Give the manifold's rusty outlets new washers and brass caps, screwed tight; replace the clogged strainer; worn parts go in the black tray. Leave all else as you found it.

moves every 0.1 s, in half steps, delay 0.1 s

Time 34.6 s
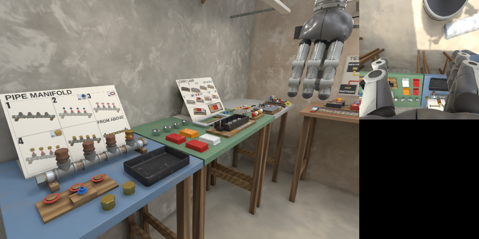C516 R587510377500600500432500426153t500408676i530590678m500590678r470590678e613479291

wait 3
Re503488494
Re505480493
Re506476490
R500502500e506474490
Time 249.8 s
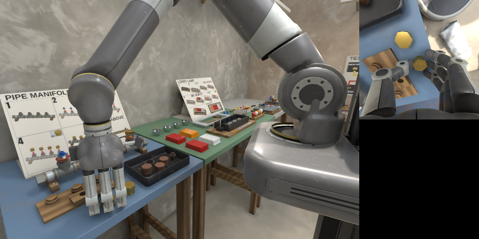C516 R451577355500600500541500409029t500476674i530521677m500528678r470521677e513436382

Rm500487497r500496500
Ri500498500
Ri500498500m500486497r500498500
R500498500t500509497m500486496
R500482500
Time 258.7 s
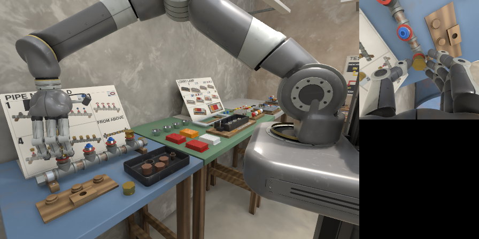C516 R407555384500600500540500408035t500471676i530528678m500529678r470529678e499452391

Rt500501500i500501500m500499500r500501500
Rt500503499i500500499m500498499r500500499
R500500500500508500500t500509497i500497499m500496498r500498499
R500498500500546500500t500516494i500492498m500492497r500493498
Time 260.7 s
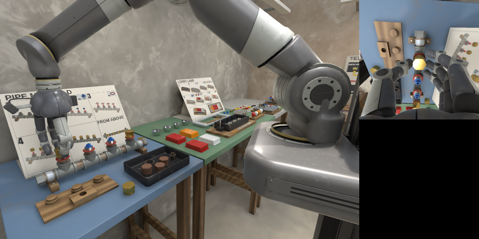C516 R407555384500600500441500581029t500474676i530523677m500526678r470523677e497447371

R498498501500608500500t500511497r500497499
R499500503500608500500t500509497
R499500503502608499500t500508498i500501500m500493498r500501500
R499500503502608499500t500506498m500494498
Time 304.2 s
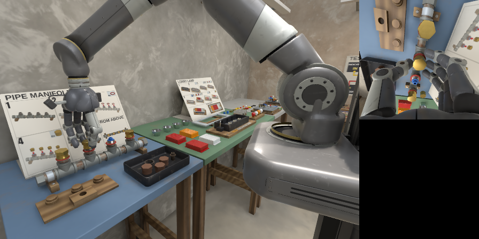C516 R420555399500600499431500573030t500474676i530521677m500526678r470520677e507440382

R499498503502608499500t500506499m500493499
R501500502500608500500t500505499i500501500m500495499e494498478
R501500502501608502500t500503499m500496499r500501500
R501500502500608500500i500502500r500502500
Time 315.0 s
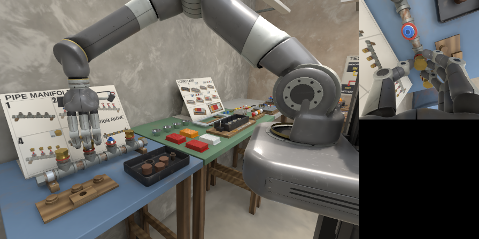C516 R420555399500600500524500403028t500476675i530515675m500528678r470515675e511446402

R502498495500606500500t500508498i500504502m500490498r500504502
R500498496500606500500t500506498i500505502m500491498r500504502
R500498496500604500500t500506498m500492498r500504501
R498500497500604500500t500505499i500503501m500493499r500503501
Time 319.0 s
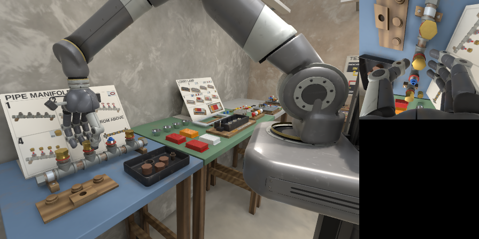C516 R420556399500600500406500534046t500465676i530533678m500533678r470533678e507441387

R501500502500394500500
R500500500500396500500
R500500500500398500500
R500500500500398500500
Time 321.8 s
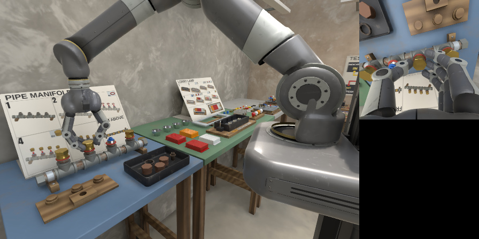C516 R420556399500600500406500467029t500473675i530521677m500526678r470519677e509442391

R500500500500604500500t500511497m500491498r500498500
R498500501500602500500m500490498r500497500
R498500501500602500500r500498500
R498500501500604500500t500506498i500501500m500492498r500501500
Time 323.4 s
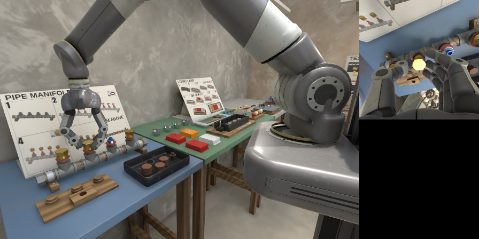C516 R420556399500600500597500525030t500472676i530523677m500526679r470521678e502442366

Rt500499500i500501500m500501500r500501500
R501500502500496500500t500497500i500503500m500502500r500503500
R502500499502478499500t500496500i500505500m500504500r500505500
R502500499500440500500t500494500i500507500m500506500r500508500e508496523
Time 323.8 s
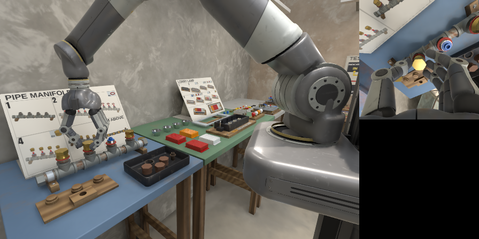C516 R420556399501600500597499524035t500470676i530525678m500528679r470523678e502442366

R500500500500406500500t500494500i500507501m500506500r500509501
R499500503500394500500i500506500m500504499r500508500
R499500498498392501500r500505500
R500500500498392501500t500499500i500502500m500500499
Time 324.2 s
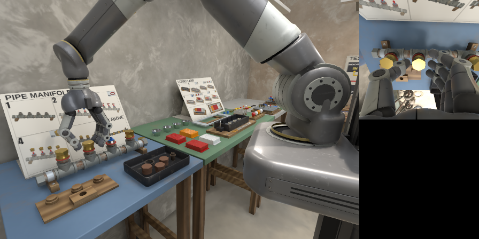C516 R420556399501600500561499579045t500465676i530532678m500533678r470531678e503441371

R501500502500392500500
R500500500500392500500
R500500500500394500500
R501498502500394500500
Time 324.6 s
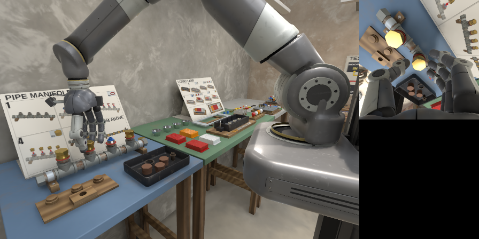C516 R420556399500600500473500596046t500464676i530533678m500533678r470533678e505441379

R501498502500394500500
R500500500500394500500
R502502499499392498500e507506537
R500500500499392498500
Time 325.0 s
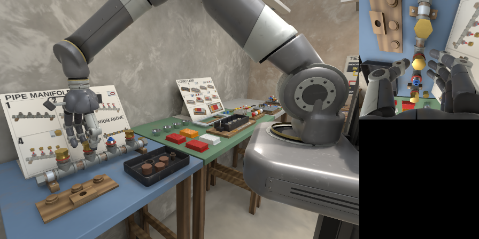C516 R420556399500600501416500555046t500464676i530533678m500533678r470533678e507441384

R498500501498394501500
R500500500498394501500
R502500499500396500500
R500500500500398500500
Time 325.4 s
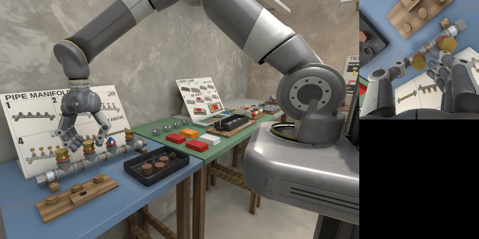C516 R420556399500600500406500466046t500464676i530533678m500533678r470533678e509443392

R500500500500398500500
R500500500500398500500
R500500500500398500500
R500500500500398500500
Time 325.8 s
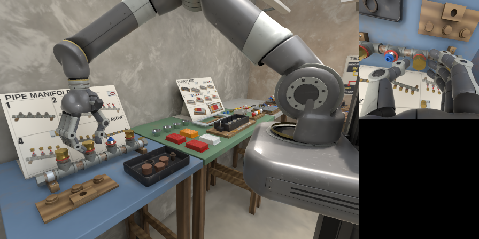C516 R420556399500600500457500410046t500464676i530533678m500533678r470533678e510444398

R500500500500398500500
R500500500500398500500t500502500i500499500m500499500r500499500
R500500500500398500500t500506499i500495500m500495500r500493500
R500500500500398500500r500491500
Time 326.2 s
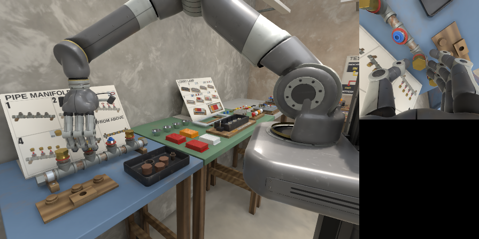C516 R420556399500600500525500403045t500465676i530533678m500533678r470532678e510446401

R501500502500422500500t500505500i500495500r500496500e503512521
R500500500500462500500t500504500i500495500m500496500r500496500
Rt500504500i500495500m500496500
Rt500504500m500496500
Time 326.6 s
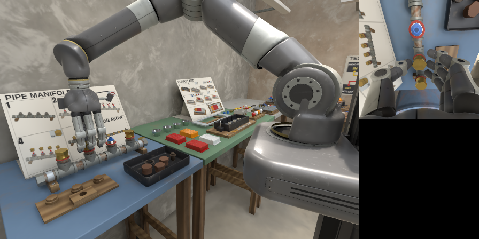C516 R420556399500600500565500424033t500471676i530526678m500527678r470525678e511448405

Rt500508498i500497499m500497499r500497499
R500500500500522500500t500518493i500492497m500491497r500492497
R500500500500560500500t500525490i500489496m500487496r500488496
R501500497500586500500t500521491i500492497r500491497
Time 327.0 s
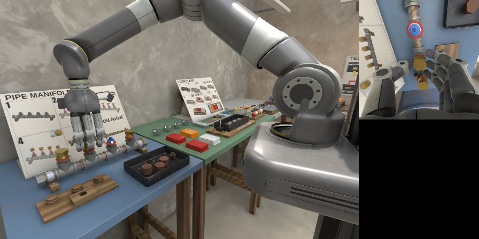C516 R420556399500600500548500412028t500476675i530518676m500527678r470518675e511448404

R502498496500594500500t500519493i500495499m500485496r500494499
R502498495500596500500t500514495i500499501m500487497r500499501
R502498495500596500500t500511497i500502502m500489498r500502502
R500498496500594500500t500508498i500504502m500490498r500504502
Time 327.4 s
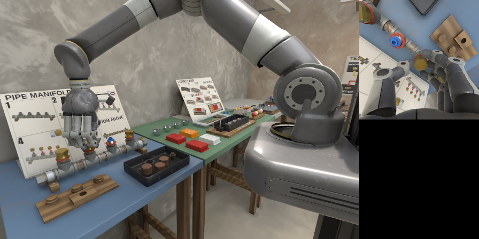C516 R420556400500600500487500401028t500477675i530514675m500528678r470513675e510446400

R500498496502594499500t500505498i500505501m500492498r500505501e495492480
R498500497502594499500t500503499i500505501m500494498r500505501
R498500497500596500500t500502499i500504501m500495499r500505501
R499498498500598500500t500510497i500499500m500490498r500499500
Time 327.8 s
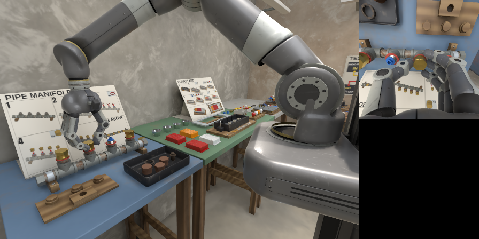C516 R421556399500600500419500441030t500474675i530520677m500527678r470519677e509443395

R497500499500602500500t500521492i500493498m500485496r500493498
R497500499501604502500t500528488i500488496m500481494r500488496
R497500499501606502500
R496498500500606500500t500528488i500493498m500479494r500493498
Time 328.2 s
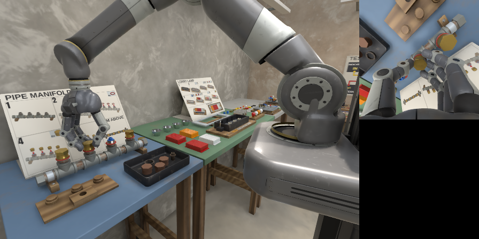C516 R421556399500600500401500516027t500477675i530511674m500527678r470510674e508442388

R494498501500606500500m500477493
R495498503502606499500
R496498505502606499500
R494500506500606500500t500525489
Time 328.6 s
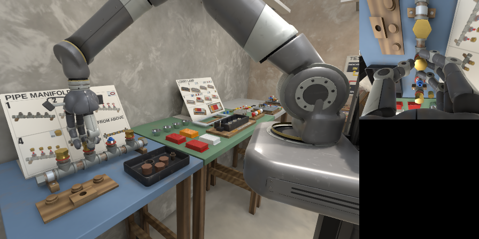C516 R421556398500600500436500577027t500478675i530508673m500528678r470507673e507441383

R497498506500606500500e494500481
R498498508500606500500
R500500509500608500500
R500500509500608500500
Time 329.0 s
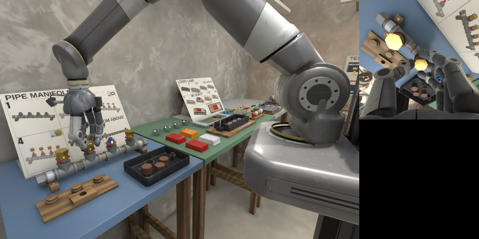C516 R420556398500600500522500598027t500478675i530508673m500528679r470507673e505441376

R503500510500600500500
R505500509500584500500
R504500507500570500500
R506500506500566500500
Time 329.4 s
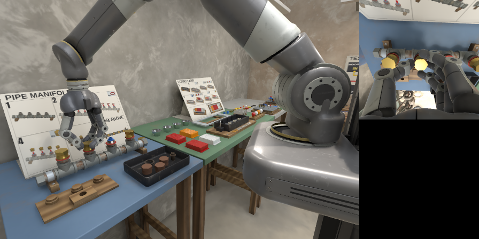C516 R419556398500600500577500564027t500478675i530508673m500528679r470507673e503441370

R507500505500566500500
R507500505499566498500
R507500505499556498500
R507500505500532500500
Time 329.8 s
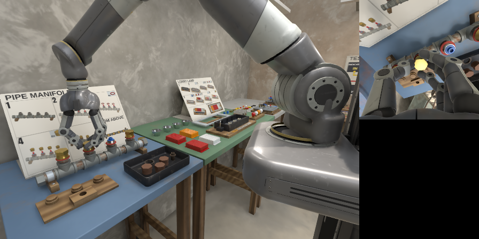C516 R419556398500600500597500523028t500478675i530508673m500529679r470507673e501442366

Rm500474491
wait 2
Rt500515494m500483495
Rt500503499m500497499
Rt500499500i500501500m500501500r500501500
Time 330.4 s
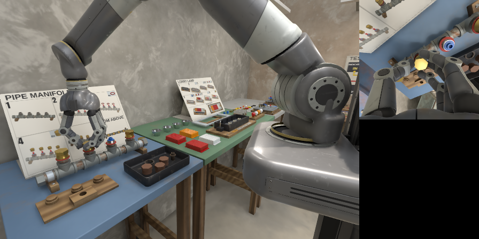C516 R419556398500600500598500520029t500478675i530508673m500530679r470507673e501442366

R507500505t500498500i500503500m500503500r500503500
Rt500498499i500505500m500504500r500505500
R503500505t500496500i500511502m500506500r500511502
Rt500490499i500519503m500507499r500520503
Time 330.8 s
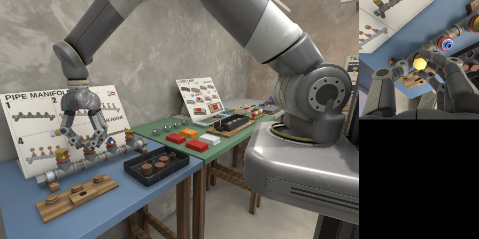C516 R420556398500600500598500518037t500472676i530511673m500533679r470510673e502442366

Rt500489500i500519504m500503499r500519504
Rt500490500i500514503m500498499r500515503
Rt500497500i500508502r500508502
R500494500t500501500i500504501r500504501
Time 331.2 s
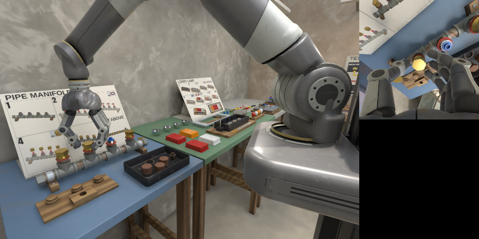C516 R420556399500600500598500518051t500462676i530530677m500536678r470530677e502442366

R500480500r500503501
R500468500
R502466499i500501500
R501474502
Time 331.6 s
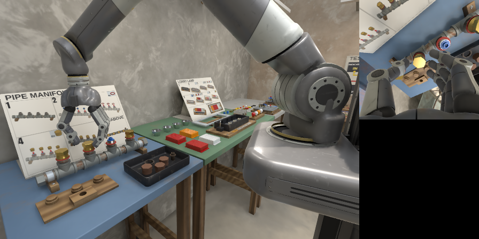C516 R420551399500600500598500518047t500464676i530533678m500534678r470533678e504440366

R501486502
hold
hold
R505488513500492500500
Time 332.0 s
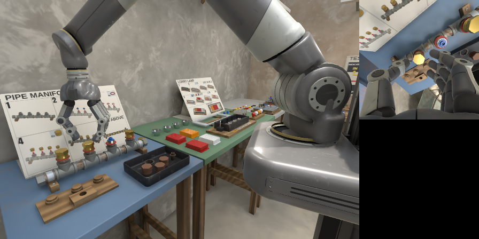C516 R420549399500600500598500518047t500464676i530533678m500534678r470533678e504439365

R515478531500484500500
R530478557500480500500
R541486576500480500500
R547494591500482500500e522490547
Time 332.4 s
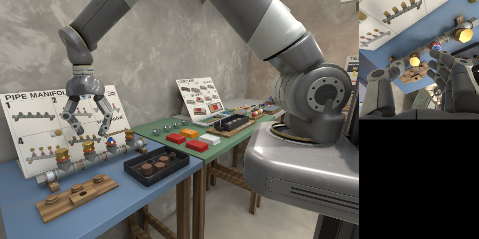C516 R424545406500600500596500528047t500464676i530533678m500534678r470533678e507437369

R550500596499484498500
R551506598499484498500
R550512596500484500500
R550520596500486500500
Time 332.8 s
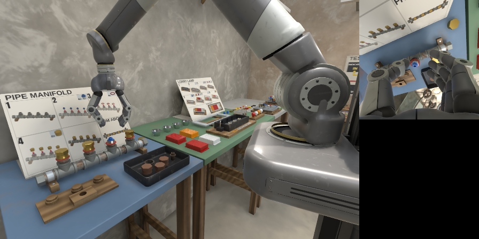C516 R436546429500600500591500542047t500464676i530533678m500534678r470533678e512436381

R549526594500486500500
R547536591500484500500
R544546585500484500500
R537558573501484502500
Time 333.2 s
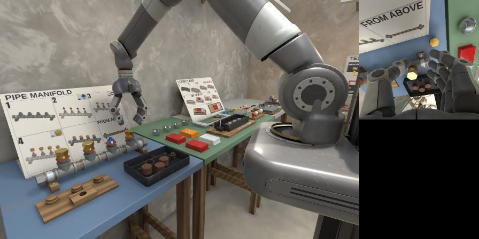C516 R445551447500600499586500551047t500464676i530533678m500534678r470533678e512438389

R528564553501484502500
R516556528502486499500
R506542510502490499500
R502522503
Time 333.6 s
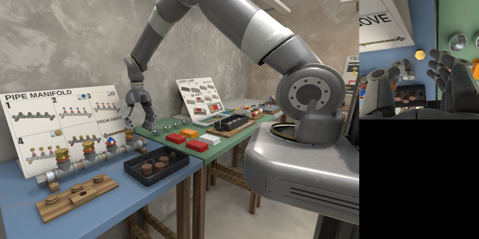C516 R452565459501600499579500562047t500464676i530533678m500534678r470533678e510445399

hold
hold
hold
R499518498501502502500
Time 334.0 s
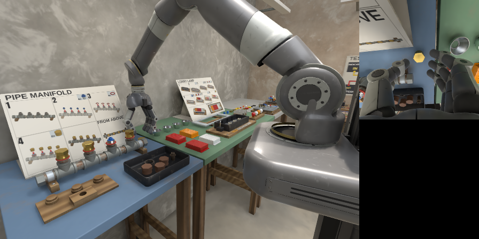C516 R452567459500600500578500563047t500464676i530533678m500534678r470533678e510445399

R499534498501504502500
R501536497
R500528500
R500526500
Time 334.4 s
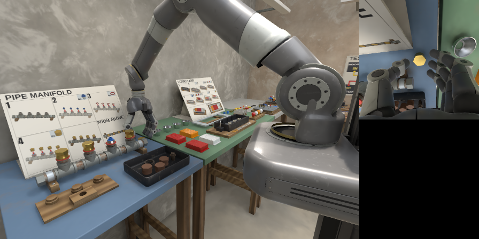C516 R452573459500600500579500561047t500464676i530533678m500534678r470533678e508448400

R500526500
R500516500
hold
hold
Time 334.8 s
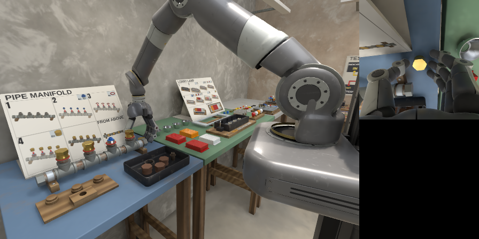C516 R452577459500600500579500561047t500464676i530533678m500534678r470533678e507450401

Rt500504500i500496500m500496500r500495500
Rt500511500i500488500m500488500r500488500
Rt500511500m500488500r500488500
Rt500511500i500488500m500488500r500488500
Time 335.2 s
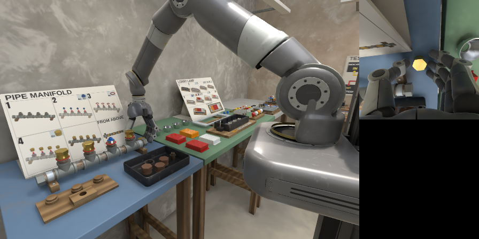C516 R452577459500600500579500561040t500467676i530530678m500530678r470529678e507450401

Rt500499500i500495500m500499500r500494500
Rt500501500i500499500m500497499r500499500
Rt500506498i500500499m500495498r500499499
Rt500512496i500497498m500492497r500497498
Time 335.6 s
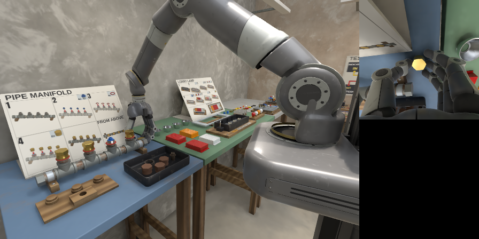C516 R452577459500600500579500561032t500471676i530520678m500526679r470519678e507450401

Rt500515495i500495498m500490497r500494498
hold
Rm500488496
Rt500510497i500498500m500486496
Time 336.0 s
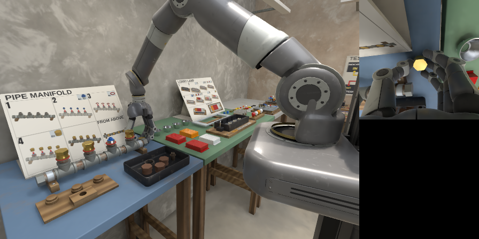C516 R452577459500600500579500561029t500476675i530516676m500527679r470515676e507450401

Rm500485496
R500496500
R500482500
R499464498
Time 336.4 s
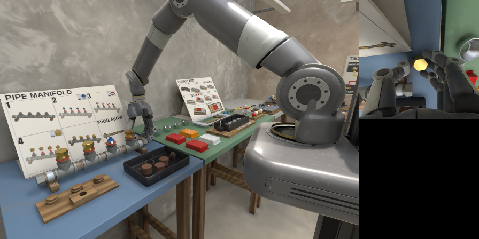C516 R452577459500600500579500561028t500476675i530515676m500528679r470514676e507449401

R498442492
R495430487500496500500e523468484
R493438483499476498500
R492454482499450498500
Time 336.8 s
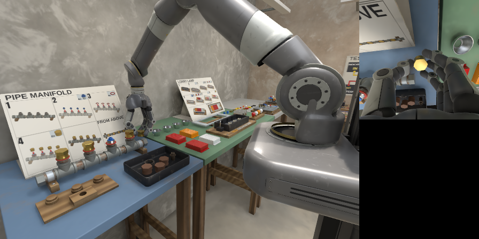C516 R451564457499600501577500564028t500476675i530515676m500528679r470514676e512442398

R491464480500424500500
R491468475500406500500
R491472475499398498500
R490474474499398498500m500484495r500499499
